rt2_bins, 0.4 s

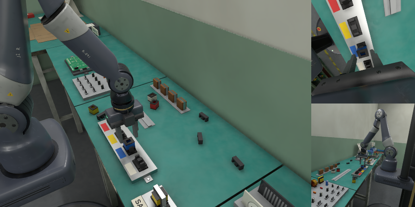R 356 -63 75, 0 0 -100, 100 -2 0, 43. Base. Camera 170 -627 618, 38 72 -58, 87 -49 -5

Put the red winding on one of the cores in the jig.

0 153 151 131 128 128 89 154 128 128 128
